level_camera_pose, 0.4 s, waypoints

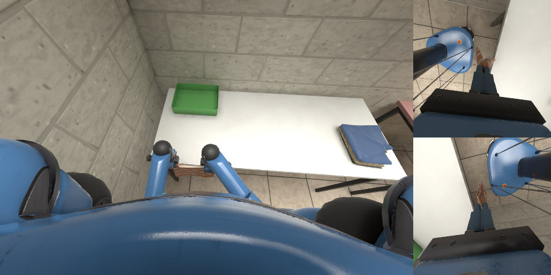R 16 787 227, 0 100 0, -9 0 -100, 5. L -186 787 245, 0 100 0, 9 0 100, 4. Base. Head 5 62. Camera 944, 0 88 47, 100 0 0
R504697307500600500491500400005 L453697311500600500509500600004 B500500500 E500500

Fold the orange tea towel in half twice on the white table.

R504708307500600499491499400006 L453708312499600498509502600000
